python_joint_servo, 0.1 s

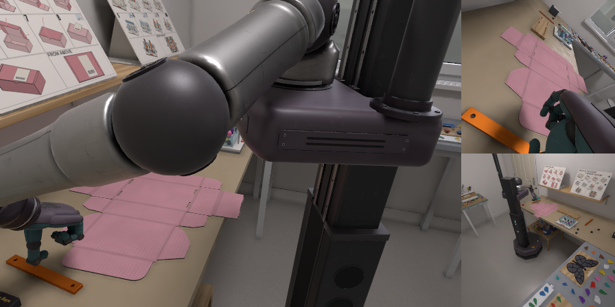R joints -58 104 -65 77 59 70 108, 486 51 835, -1 0 -100, -44 -90 1, 24, tips 16 19 106, 16 74 108, 6 44 74, -10 40 66, -21 39 59. Torso joints 871. Base. Camera 217 560 1294, -9 -90 -42, -99 7 7
arm.servo_j([-1.013, 1.816, -1.134, 1.349, 1.038, 1.223, 1.881])
arm.gripper.move(0.024)
arm.move_thumb(0.016, 0.019, 0.106)
arm.move_index(0.016, 0.074, 0.108)
arm.move_middle(0.006, 0.044, 0.074)
arm.move_ring(-0.010, 0.040, 0.066)
arm.move_little(-0.021, 0.039, 0.059)
torso.move(0.871)
base.move(0.000, 0.000, 0.000)

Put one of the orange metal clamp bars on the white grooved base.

arm.servo_j([-0.940, 1.823, -1.108, 1.218, 0.980, 1.215, 1.960])
arm.gripper.move(0.025)
arm.move_index(0.016, 0.075, 0.107)
arm.move_middle(0.006, 0.044, 0.075)
arm.move_ring(-0.010, 0.040, 0.067)
arm.move_little(-0.021, 0.039, 0.060)
